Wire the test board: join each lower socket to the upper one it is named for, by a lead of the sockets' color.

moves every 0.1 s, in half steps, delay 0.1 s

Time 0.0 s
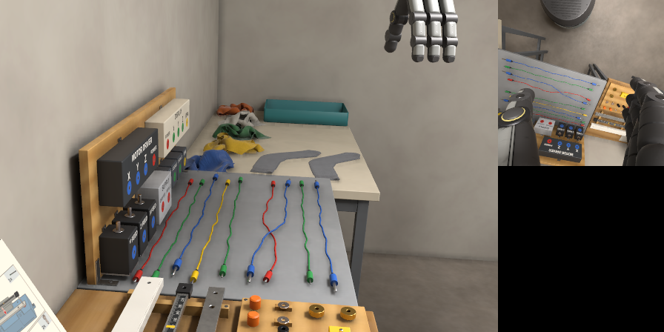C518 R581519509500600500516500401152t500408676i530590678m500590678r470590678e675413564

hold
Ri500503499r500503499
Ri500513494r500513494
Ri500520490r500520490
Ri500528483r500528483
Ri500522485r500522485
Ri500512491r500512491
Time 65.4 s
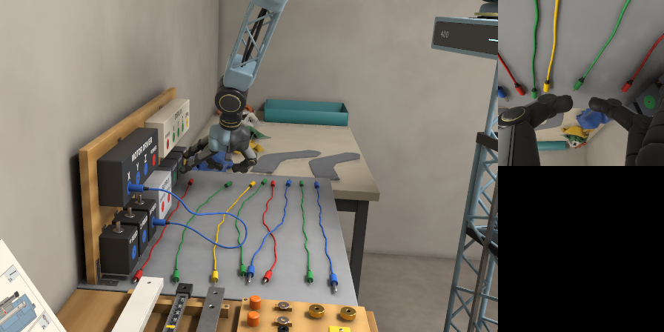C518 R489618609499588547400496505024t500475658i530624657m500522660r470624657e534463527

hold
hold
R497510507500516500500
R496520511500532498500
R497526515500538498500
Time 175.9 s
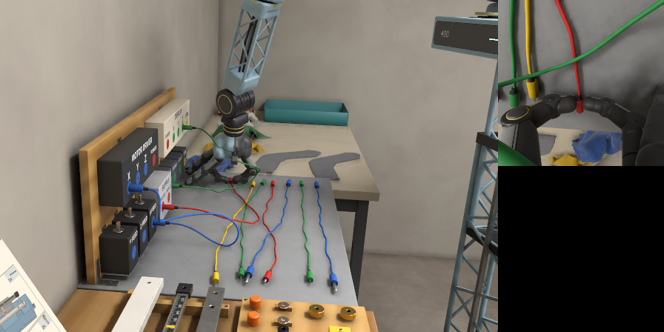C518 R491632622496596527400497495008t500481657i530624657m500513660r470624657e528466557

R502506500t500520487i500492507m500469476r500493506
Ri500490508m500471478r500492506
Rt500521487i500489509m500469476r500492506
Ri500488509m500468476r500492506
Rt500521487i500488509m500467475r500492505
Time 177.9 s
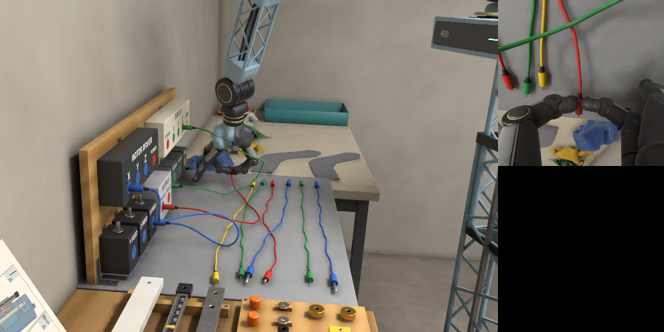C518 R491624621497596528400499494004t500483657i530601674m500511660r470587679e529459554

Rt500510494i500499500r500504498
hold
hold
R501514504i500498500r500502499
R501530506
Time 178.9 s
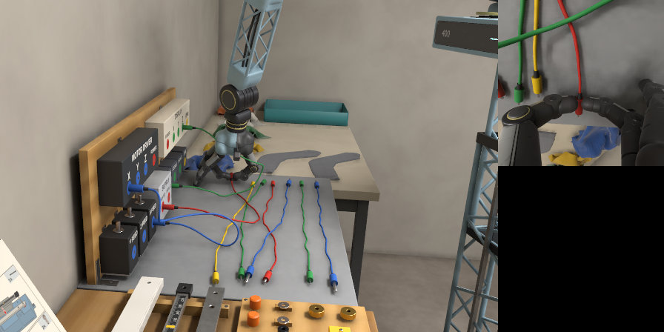C518 R491630622493596527400494493004t500483657i530602672m500511660r470594676e528461561

Rt500519488m500470477
Rt500515490i500496502m500475482
Rt500505497i500498501m500491495
Rt500499500i500499500m500499500
Rm500501500
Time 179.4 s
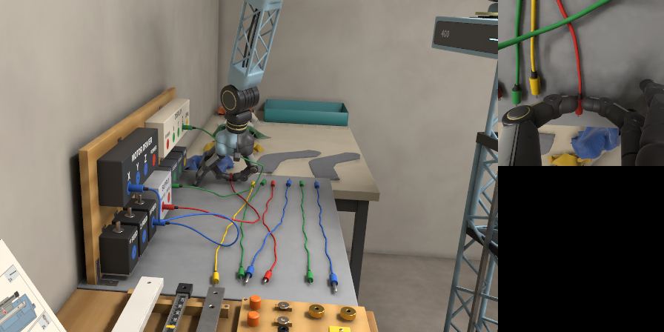C518 R491630622492596526400494494004t500483657i530603671m500511660r470595676e528461563

Rt500499500i500497502
Rt500499500i500498502m500501500
Rt500497500i500498502m500503500
Rt500493500i500500501m500509500r500510495
Rt500493500i500504498m500510500r500519489
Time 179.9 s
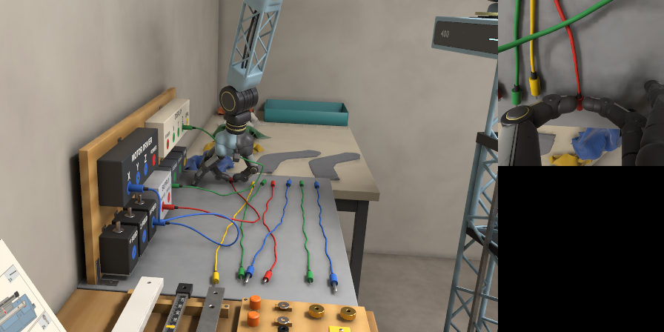C518 R491631622493596527400495494008t500481657i530608668m500512660r470595676e528462561

Rt500495500i500511492r500520488
Rt500499500i500512491r500518488
Ri500512490r500511492
Ri500509492r500508494
Ri500506494r500505496
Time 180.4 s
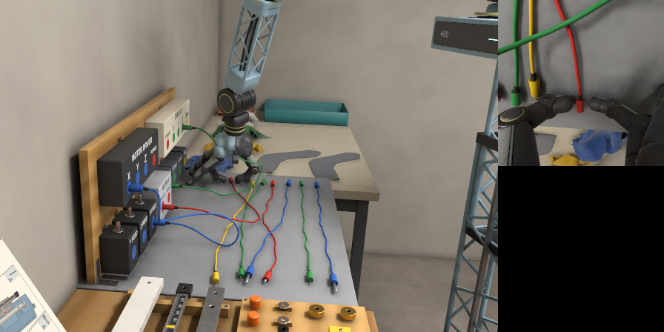C518 R491632622496596527400498494023t500476657i530624658m500522660r470619661e528465558

Ri500500501
Ri500497503r500501499
hold
hold
R500504498500496500500t500503501m500496500
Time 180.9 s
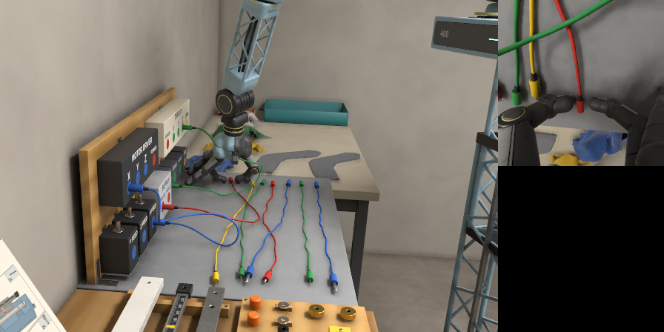C518 R491632622497596528400499494023t500476657i530625657m500522660r470624658e528466556

R496510499500494498500t500505501m500495500
R496508501500494498500m500495500
Rt500504500m500495500
Rt500503500m500495500
R502506498m500495500
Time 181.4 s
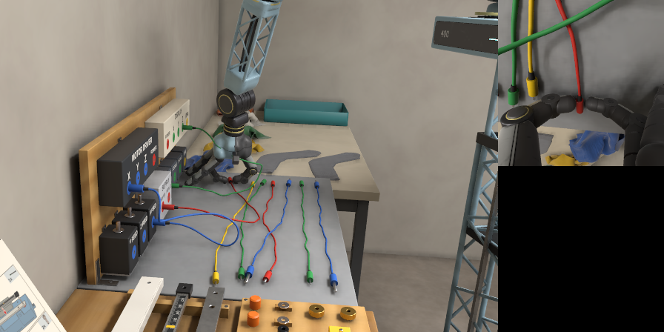C518 R490632622495596527400498491013t500481658i530624657m500517660r470623659e528465559

Rt500503500m500495500
Rt500502499m500494497
Rt500511493i500497503m500481487r500499501
R502504500t500519487i500493506m500470476r500495504
R502490502t500521485i500489509m500467473r500491507
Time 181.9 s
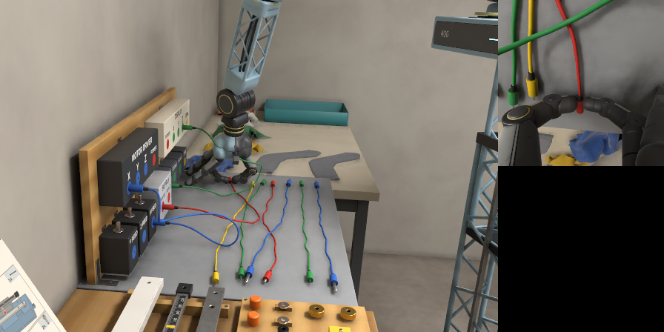C518 R490632622495596527400498491006t500483657i530624657m500512659r470622659e528465559

R502474502t500522486m500466473r500491507
R501464504i500489508r500492506e504480474
R499462504t500521487i500494504m500467475r500492505
R500476502t500517489i500496503m500471479r500492505
R500490502t500514491i500497502m500475483r500492505
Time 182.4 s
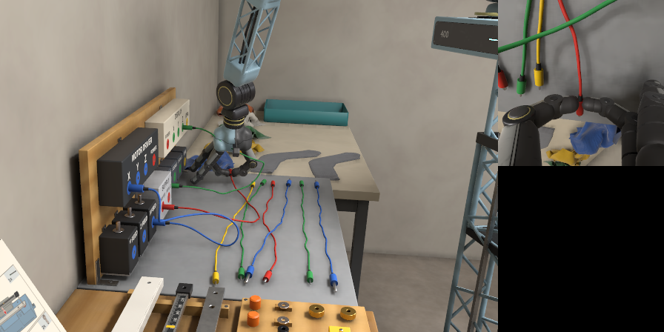C518 R490626623496596527400499491004t500485657i530606671m500512660r470610668e528460557

R500500500t500511494m500480487r500492505
Rt500509495i500500499m500482489r500492504
Ri500502499r500496502
hold
R506498509499502504500i500498501r500498501
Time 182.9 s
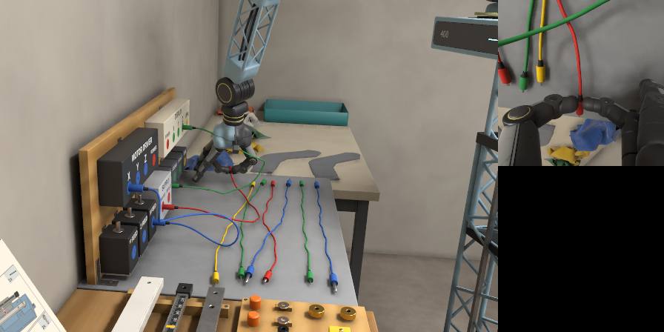C518 R490625623497596527400499491004t500484657i530604673m500512660r470598675e529459556

R518494525498502511500i500500499r500498500
R525490539499502515500t500511494i500501499m500481488r500499500
R531490538499502515500i500498501m500480487r500499500
R535492527499502513500t500510494i500494503m500482489r500497501
R538492522498502511500i500495503e529458629
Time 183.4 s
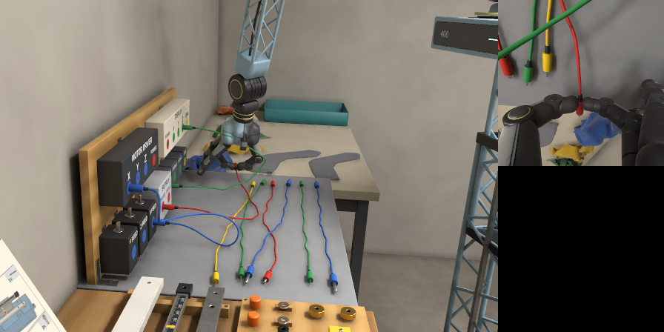C518 R495623629489596527401490492004t500484657i530605672m500512660r470597675e530451574

R540490522498502511500i500497501r500498501e537464635
R559490515498500509500t500513493i500498501m500478486e545466635
R582492500497496507500t500514492i500498501m500477485e549472624
R598490488499492506500t500512493i500497501m500479487r500499500e550478614
R604488481499490504500t500514492m500476485e552484603
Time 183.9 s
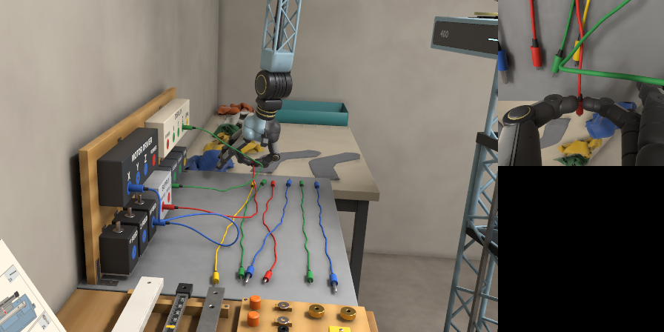C518 R509621633481594526402482492004t500484657i530599675m500512660r470594677e540442607

R601486467497488507500t500517490m500473481r500501500e549490591
R593482448498484509500t500519488i500498501m500470478e544494576
R576474429496478511500t500521486m500467474e539498563
R561470416495474513500t500523484i500499500m500464470e529500545
R549470409495470515500e517506531
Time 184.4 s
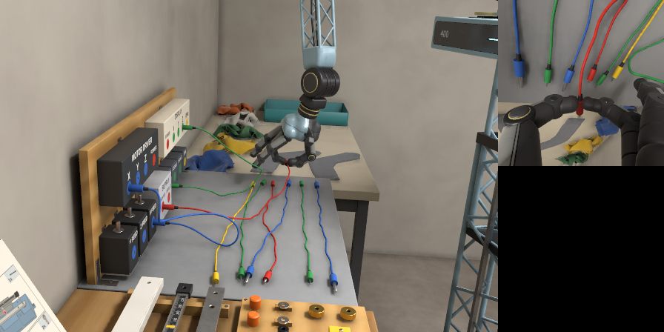C518 R534616622470593522406475479004t500484657i530595676m500512660r470595677e552439629

R540470405495468513500e511512522
R527470402493468514500
R514470400491468514500
R500470400491468514500e495514495
R485472399491468514500
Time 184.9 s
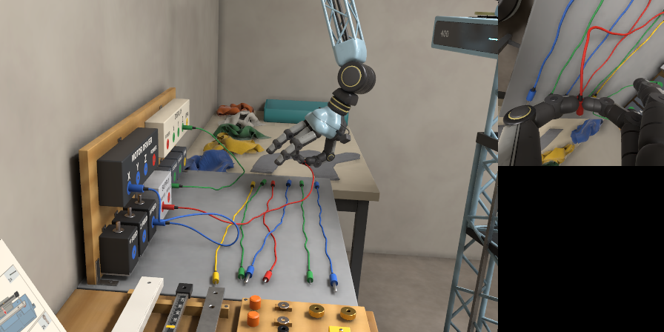C518 R543608596454589506419461456004t500485657i530594676m500512660r470595677e554441633

R474472401489470515500
R462474406489470513500
R455474408488470511500e495498485
R451474409488470511500
R449474411488470511500
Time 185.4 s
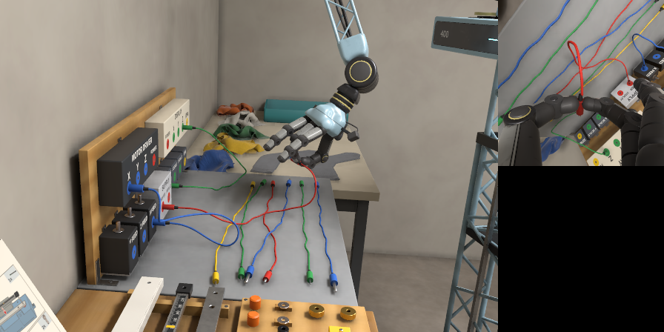C518 R535600570445582485439448440004t500485657i530594676m500512660r470595677e551440628

R443476412486470509500
R438478416486470509500
R433478421486470509500e505510515
R424480427483470508500e511520530
R414484437483470506500
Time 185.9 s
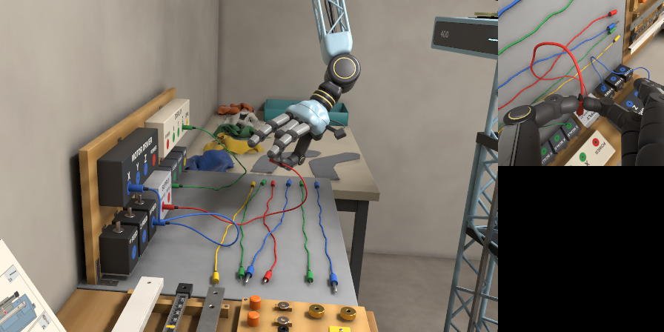C518 R520593546445574461462436433004t500485657i530594676m500512660r470595677e549439625

R406490447483472506500
R401494459483474506500
R408496476482478504500
R428498492486482503500
R442500497488486503500
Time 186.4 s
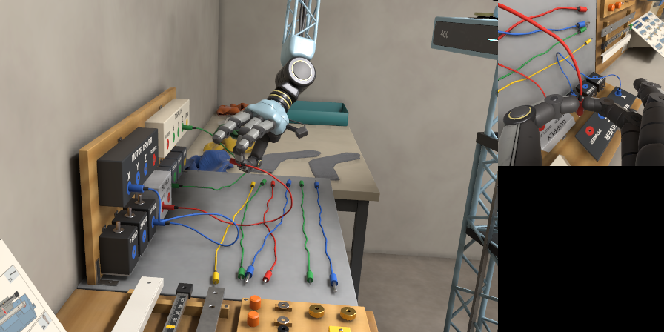C518 R497590531454564438481425436004t500485657i530595676m500512660r470595677e553453638

R447500493490488502500
R452500496490490502500
R460500503490492502500t500522485i500499501m500465472r500499500
R462500506490492502500e561638552
R464500504490492502500t500523484m500464470
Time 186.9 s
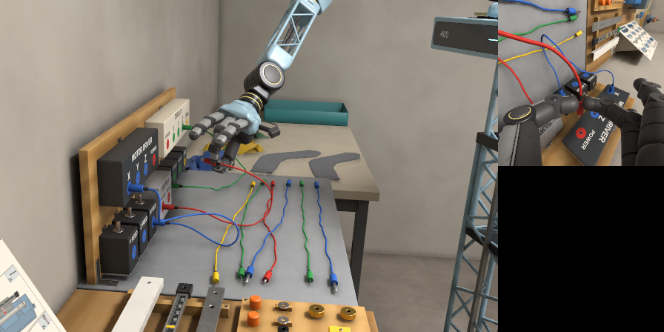C518 R484590530461558428490420441004t500485657i530594676m500512660r470595677e565482656

R459500501490492502500t500521486m500465473e545622517
R454502504488492501500t500518488i500496501m500469477r500496501e535616500
R452500507486490501500t500515491i500494502m500473482r500493503e524602488
R468500503490492502500t500512493m500478486r500494502e511564487
Rt500514492i500499500m500475484r500499500e503526493
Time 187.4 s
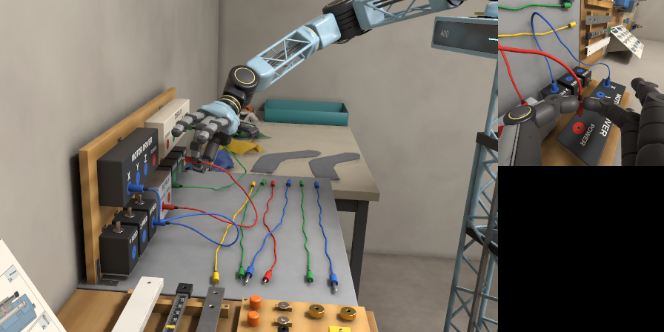C518 R473590531467550420495415448004t500485657i530590678m500511660r470590678e575513659

Rt500515491i500502499m500475483r500503499
Rt500512493m500479487r500503499
Ri500503499m500480488r500503499
Ri500503499r500503499
Ri500503499
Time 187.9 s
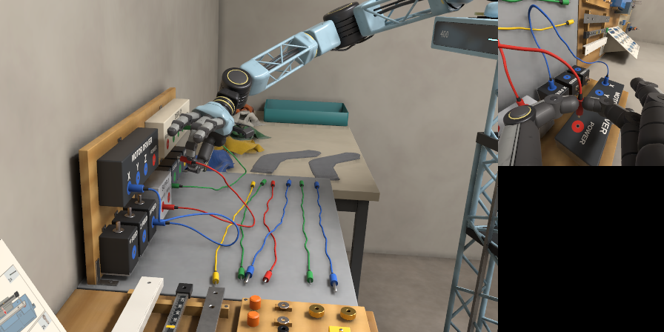C518 R471590531468549419497414450004t500484658i530591678m500511661r470591678e576516658

hold
hold
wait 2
R498500498
R481502498502498498500
R464504496505498495500
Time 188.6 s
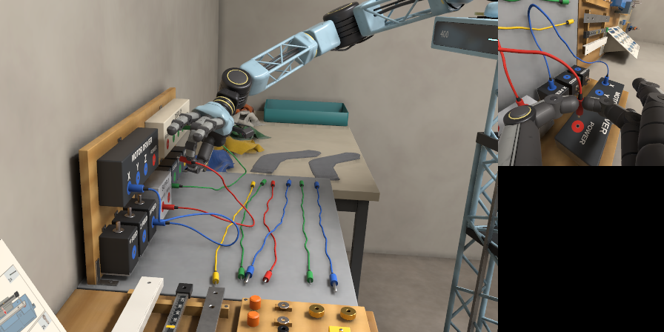C518 R471590531468549419497414450004t500484658i530593677m500511661r470593677e575516658

R454506494506496492500
R454506494506496492500t500513492i500501500m500479486r500501499
R463504498505498495500t500512493m500480487
R471500500503500497500
R480500502
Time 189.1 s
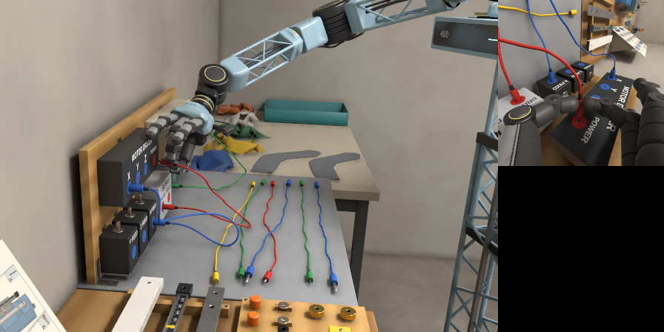C518 R460591530473554420493416446004t500484658i530594677m500511661r470594676e566513650

R484500502
R491498504
R497496507t500514491m500477484
R498496509t500516489m500474481
R498496509t500518488m500470478
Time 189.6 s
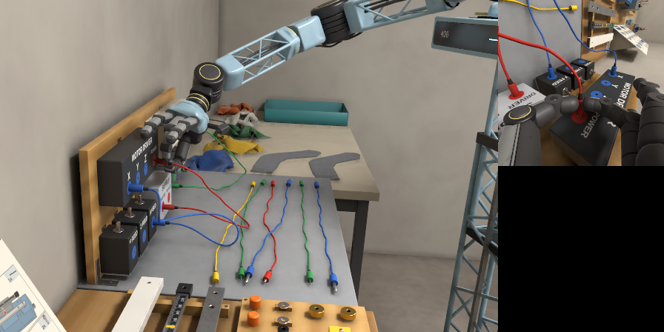C518 R458591530473555420493417445004t500484658i530594677m500511661r470594676e564513649

R498496509t500520486m500468474
Rt500523484m500465471
R498496509t500524483m500464469
hold
R498496509500502502500m500463468
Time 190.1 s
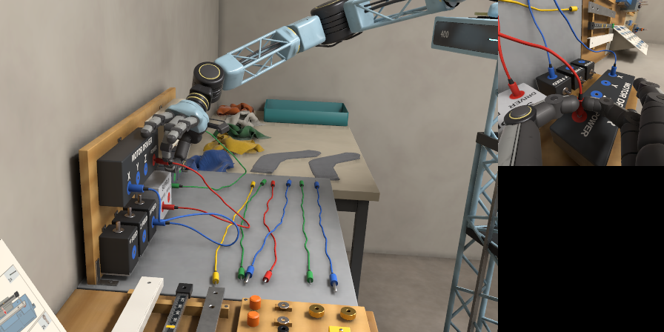C518 R458591530474555420493417445003t500485658i530594677m500511661r470594676e564513649

R496496509501508506500
R494494512502512508500
R493492514502510508500
R490494510
hold
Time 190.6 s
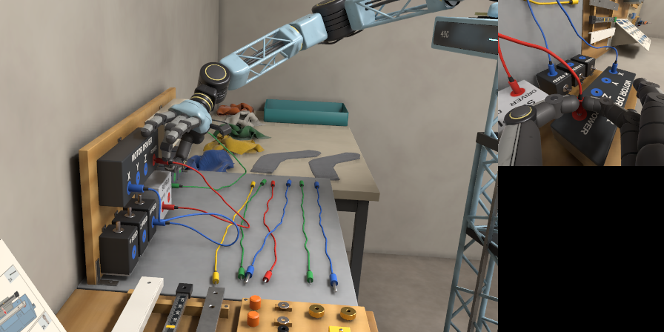C518 R457591531468554422494417445004t500485659i530594677m500511662r470594676e565511650

hold
hold
hold
R497498505500500500500t500513492m500478486
R502500502t500500501m500499500
Rt500499500m500501500
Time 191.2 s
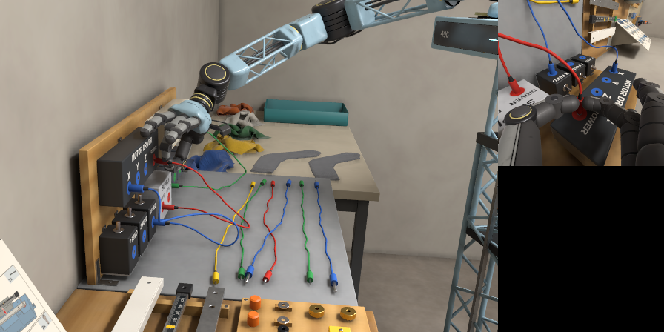C518 R457591531468554422494417445004t500485659i530594677m500511662r470594676e565511650

R504500501
R511502495497504505500t500499499
R517504492494510508500t500498499i500502499m500501499r500502499
R515504493489516513500t500495499i500504498m500506499r500504498
R507504494485520516500t500492499i500516491m500509498r500517491
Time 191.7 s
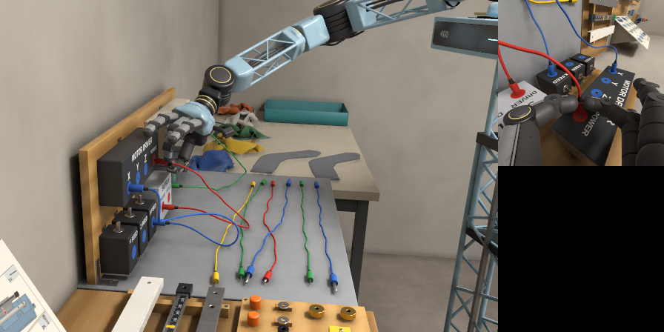C518 R459591530464552422494416447007t500483659i530595677m500513662r470594676e567512652

R503504495488514511500t500494500i500519489m500507499r500520489
R500500498495506505500t500498500i500519488r500517490
Ri500515489r500513491
Ri500510492m500499500r500510492
R502502500t500504500i500507494m500498500r500508493
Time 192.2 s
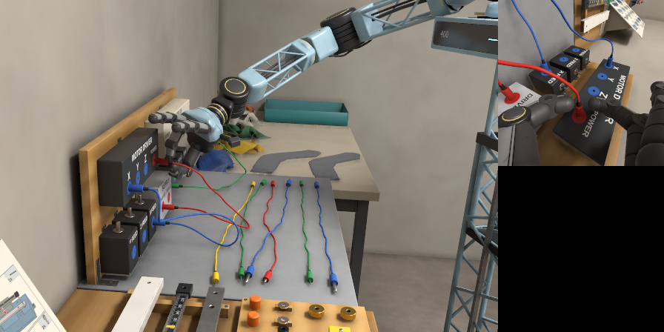C518 R460591529453543423496412453021t500477658i530617663m500521661r470617664e573520654

R502502498t500506500m500494500
R501504496t500505500
Rt500504500m500494500
Rt500503500m500494500
Rt500503500m500494500
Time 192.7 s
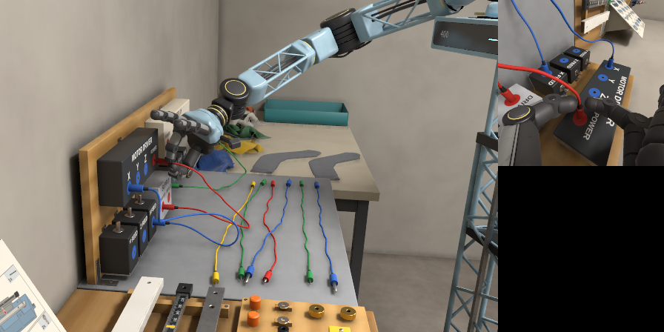C518 R460592529453543423496412453009t500482658i530624657m500515661r470625657e573521654

Rt500499500m500494500
Rt500504497m500493496r500499501
Rt500514492i500495505m500479486r500495504
R497498503t500522485i500493506m500469474r500493506
R493496504t500523484i500493506m500466471r500492506
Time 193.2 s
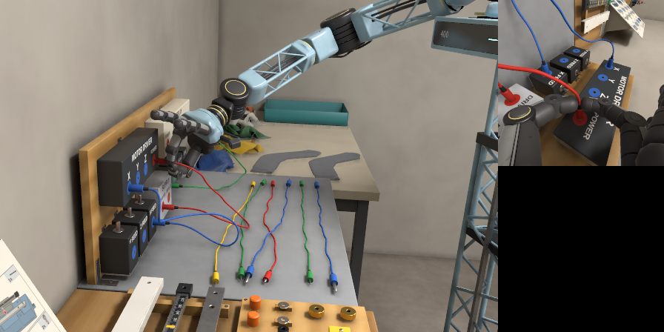C518 R460592529453543423496412453001t500485657i530624658m500509660r470623658e573520654

R487496505i500490508m500466472r500492506
R480498504t500521486i500494504m500466473r500492506
R477500505i500495503r500492505e488492492
R475498506i500497502r500492505e486490491
R480498504i500494504r500492505e490498492
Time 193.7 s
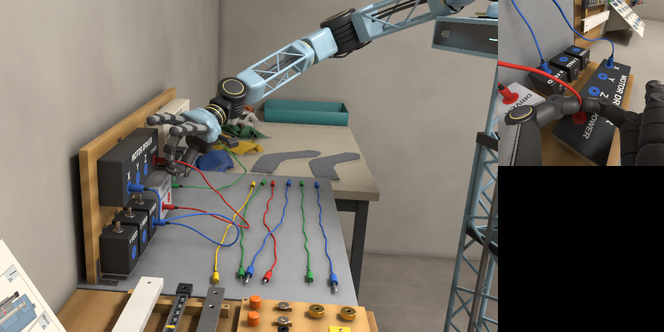C518 R458592529453543423496412453000t500487655i530610669m500509658r470611667e572520653

R481498508i500494504r500492505e497502497
Ri500496502m500466474r500492504e497500497
Ri500499500r500492504
Ri500499500r500493504
Ri500497502
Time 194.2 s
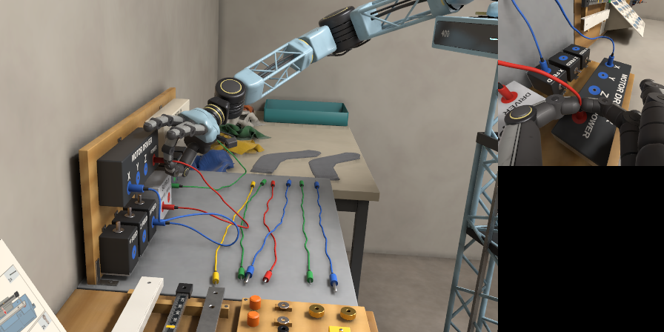C518 R458592529453543423496412453000t500487655i530603673m500509658r470599674e571519653

R480498511i500495502
R478496513
hold
Ri500496502
hold
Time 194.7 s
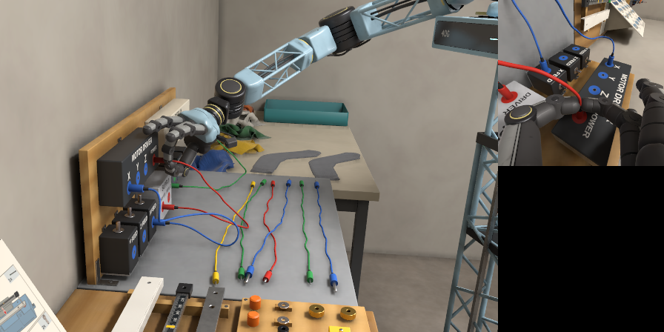C518 R458592529453543423496412453000t500487655i530598675m500509658r470595677e572519653

R478496513
R480496513i500499500m500467475r500500499
R492498508t500514492i500507496m500476483r500508496
R502500502t500500499i500517491m500496496r500517491
R504500499t500490502i500522487m500511501r500523487
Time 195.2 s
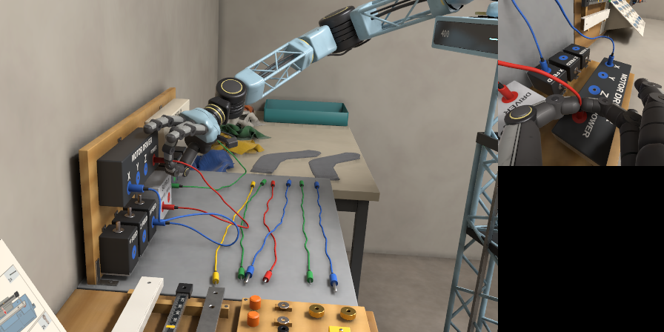C518 R458592529452543423496412453000t500487656i530598674m500509658r470599675e572519653

Rt500488503i500522484m500514502r500518488
R502500500t500488503i500513490m500514502r500513490
Rt500495501i500508493m500507501r500509492
Rm500501500
hold
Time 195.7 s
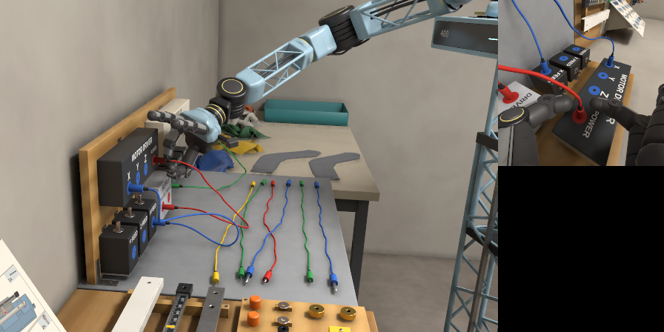C518 R458592529453543423496412453026t500475658i530623658m500523660r470623659e572519653

Rt500501500i500501499
hold
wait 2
R504500501
R516496509
R528490516502500500500
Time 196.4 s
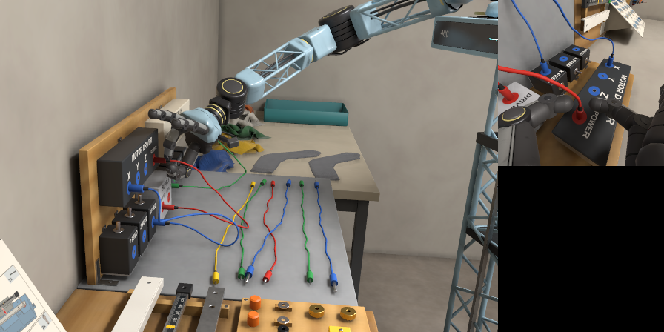C518 R459592529453543423496412453023t500476658i530624657m500522660r470625657e572518654

R530488514508500500500
R526490508514498499500
R523494503518498498500
R521494503520500498500
R519496502520500498500
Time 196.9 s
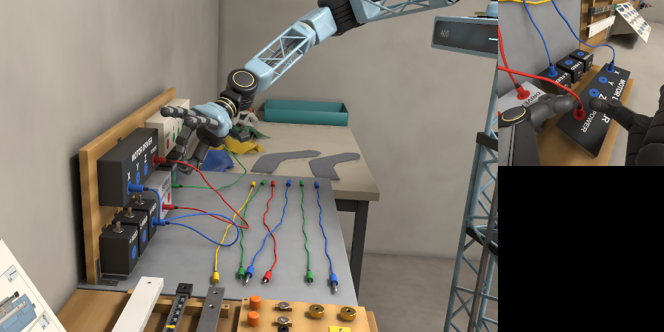C518 R466590532453549427496416446023t500476658i530624657m500522660r470625657e569501657

R515496501520500498500
R514498499520500498500
R514498499522500497500
R516498498524500497500
R515496501526500496500e452376404
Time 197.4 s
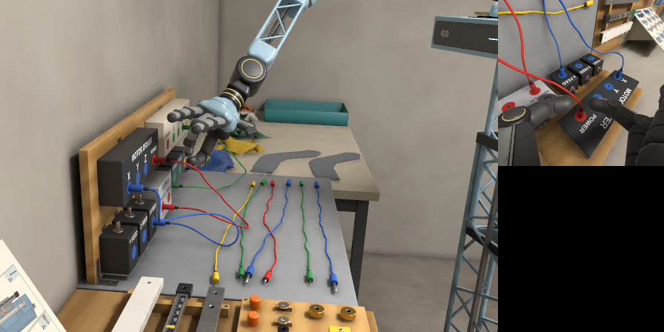C518 R470589533454562437495427432023t500476658i530624657m500522660r470625657e556469645

R518496500528500496500e458382395
R522498499532498497500e460382376
R524498497534498496500e465384362
R526498496534498496500e472398357
R528498498532498497500e479408353
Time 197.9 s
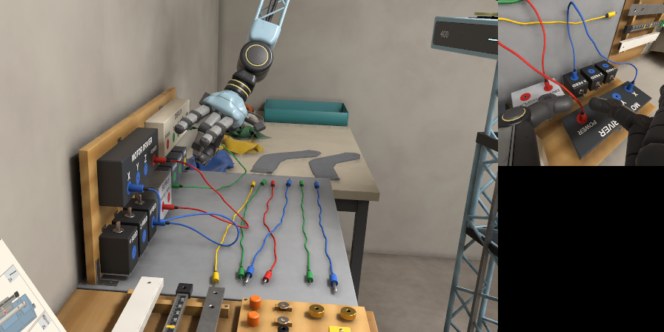C518 R475589534456577454494446416023t500476658i530624657m500522660r470625657e545440618

R536500494532496495500e487422353
R541502491532494495500e495434358
R548504487530492495500e500444363
R559506479526484496500e502458381
R569514468521474495500e502474401
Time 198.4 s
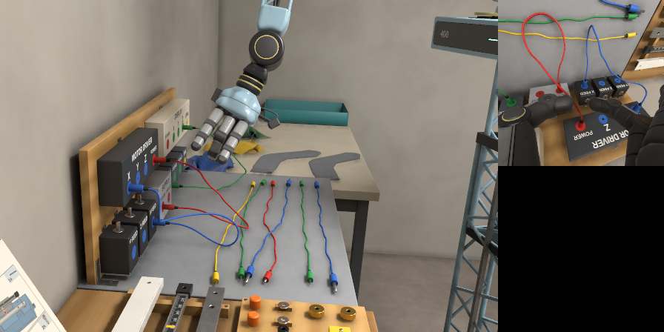C518 R484588533459588474497471404023t500476658i530624657m500522660r470625657e542421584

R559518462517468494500e501492430
R539518463511464495500e497504458
R525518464507462496500e493510477
R517518465506462499500e491514488
R513516466506462499500e491518496
